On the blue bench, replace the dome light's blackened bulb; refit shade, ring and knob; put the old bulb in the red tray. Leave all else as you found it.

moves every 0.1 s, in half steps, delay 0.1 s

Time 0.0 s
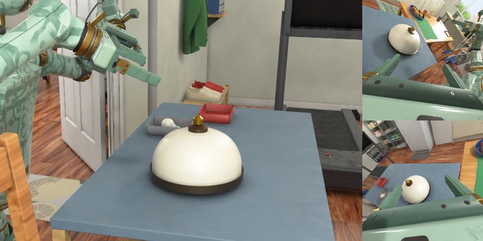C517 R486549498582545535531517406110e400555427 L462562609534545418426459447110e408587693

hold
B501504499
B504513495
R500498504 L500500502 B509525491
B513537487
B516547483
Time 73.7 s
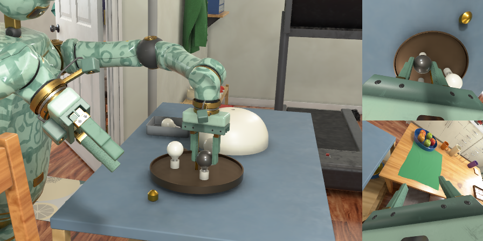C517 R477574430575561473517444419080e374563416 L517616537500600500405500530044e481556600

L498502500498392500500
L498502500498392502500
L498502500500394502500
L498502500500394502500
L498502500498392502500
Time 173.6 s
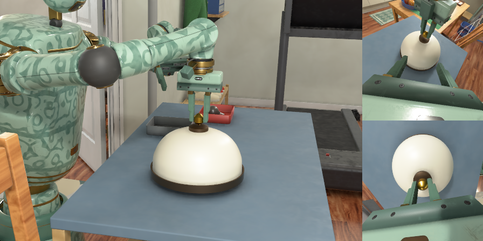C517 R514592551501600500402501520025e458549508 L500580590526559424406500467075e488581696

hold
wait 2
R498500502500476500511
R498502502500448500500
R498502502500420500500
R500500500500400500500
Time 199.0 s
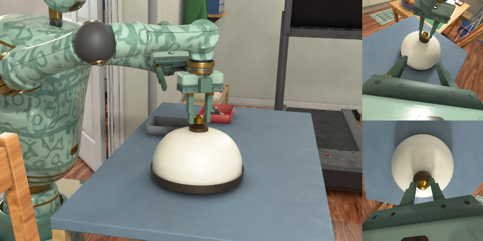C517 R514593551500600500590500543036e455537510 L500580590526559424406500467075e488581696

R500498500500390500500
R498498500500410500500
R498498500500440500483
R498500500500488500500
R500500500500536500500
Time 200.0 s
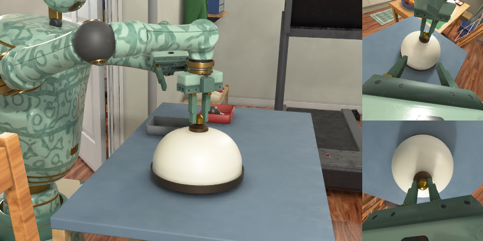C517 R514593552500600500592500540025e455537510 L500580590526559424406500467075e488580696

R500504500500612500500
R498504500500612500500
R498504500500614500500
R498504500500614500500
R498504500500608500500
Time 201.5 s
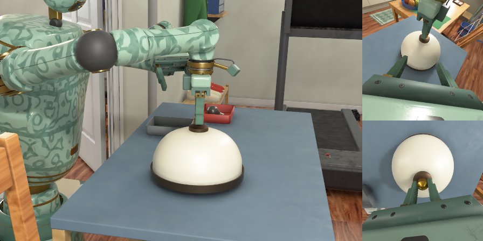C517 R514593551500600500496500400025e456541509 L500580590526559424406500467075e488581696

R498504500500538500500
R498504500500538500500
R498504500500536500500
R498504500500536500500
R498504500500538502500
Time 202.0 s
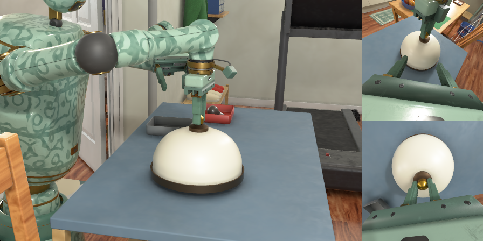C517 R514593551501600500463500407025e456542508 L500580590526559424406500467075e488581696

R498504502500538502500
R498504502500536500500
R498504502500542500500
R498504500500568500500
R498504502500596500500
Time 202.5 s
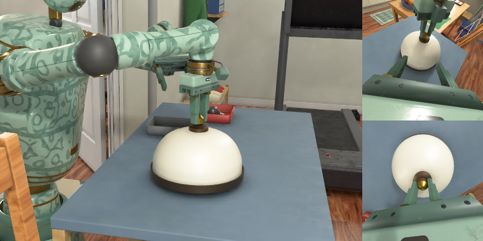C517 R514593551501600500430501429025e457544508 L500580590526559424406500467075e488581696

R498504502500610502500
R498504502500608502500e506524499
R498504502500590500500
R498504502500566500500
R498504502500534500500
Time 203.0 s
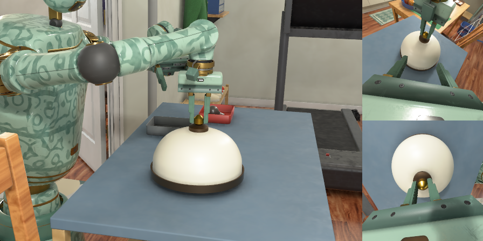C517 R514593551501600500401501510025e458548508 L500580590526559424406500467075e488581696

hold
R498504502500502500500
hold
hold
R500498500500500500500
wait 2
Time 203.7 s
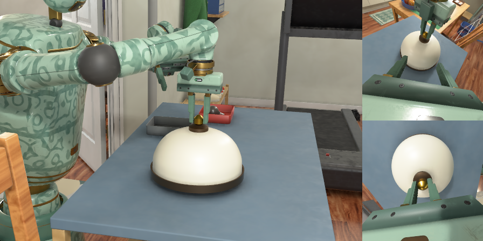C517 R514593551501600500402501521025e458548508 L500580590526559424406500467075e488581696

hold
R498502502500476500511
R498504502500450500500
R498502502500424500500
R500498500500404500500
R498498500500394500500
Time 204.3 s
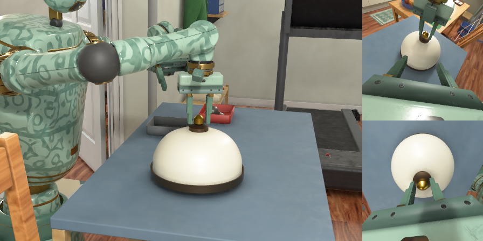C517 R514594552500600500402500479036e458547508 L500580590526559424406500467075e488581696

R498498500500394500500
R500496500500394500500
R500496500500398500500
R498496500502422500500
R498500500500448500500
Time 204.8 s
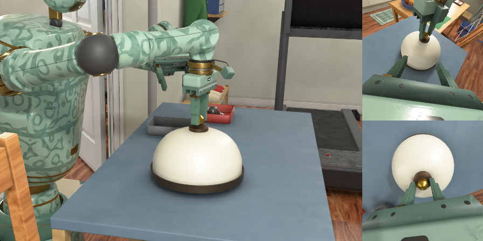C517 R514593552500600500461500408036e457543509 L500580590526559424406500467075e488581696

R498500500500462500500
R498498500500510500500
hold
hold
hold
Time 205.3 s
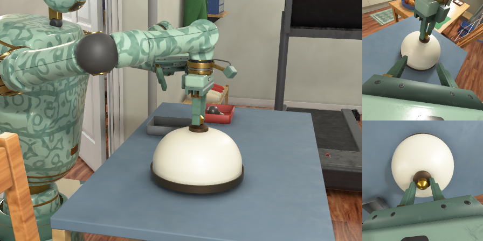C517 R514593551500600500469500405036e457543509 L500580590526559424406500467075e488581696

hold
R500504500500500500478
R500506500500504500500
R498504500500516500500
R498504500500532500500
R498504500500552500500
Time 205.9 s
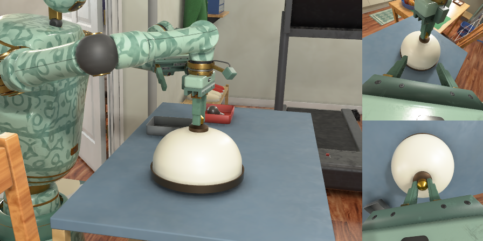C517 R514594551500600500461500408025e457543508 L500580590526559424406500467075e488580696

R498504500500564500500
R498504500500558500500
R498504500500544500500
R498504500500526500500
hold
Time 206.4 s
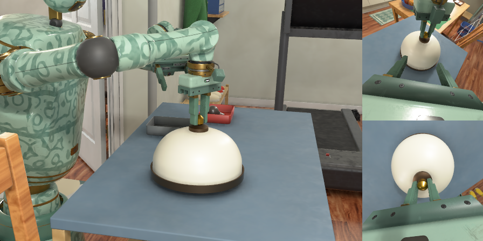C517 R514594551500600500424500435024e457545508 L500580590526559424406500467075e488581696

hold
R500500500
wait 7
R500500500500496500511
R498502500500478500500
R498502500500456500500
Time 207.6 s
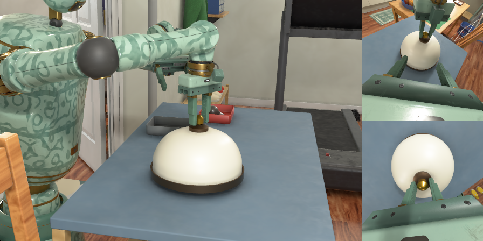C517 R514594551500600500425500434036e457545508 L500580590526559424406500467075e488581696

R498498500500428500500
R498496502502406500500
R498496500502396500500
R498496500500394500500
R500494500500394500500
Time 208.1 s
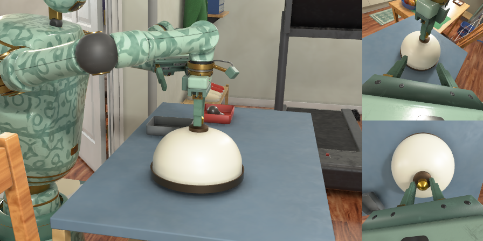C517 R514594551500600500493500400035e457543509 L500580590526559424406500467075e488581696

R500494500500394500500
R498498500502394500500
R498498500502398500500
R498498500500416498500
R498498502500444498479
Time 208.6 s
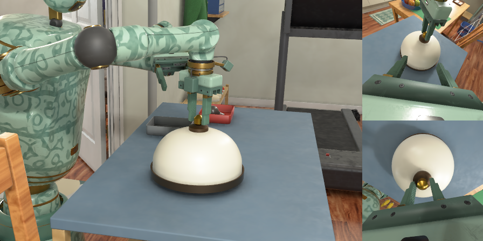C517 R514593551500600500577500436035e456539509 L500580590526559424406500467075e488581696

R498500500500490500500
R500500498500536500500
R498500500500576500500
R498502500500600502500
R498502500500608502500
